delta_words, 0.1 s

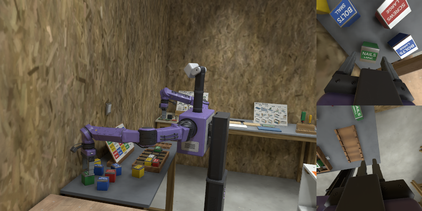R 72 461 2244, 0 100 0, 23 0 97, 20. L -357 601 1398, 0 100 0, 59 1 -80, 75. Base. Camera 682, 1 16 99, 100 -5 0

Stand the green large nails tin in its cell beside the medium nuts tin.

L right 1 down 24 B500500500
